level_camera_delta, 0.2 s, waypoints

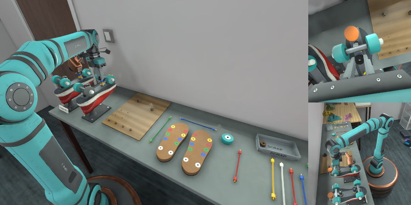R -350 397 842, 0 100 0, 82 0 -58, 24. Camera 1413, -3 59 81, 100 5 0

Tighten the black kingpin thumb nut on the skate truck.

R500499500500546500476
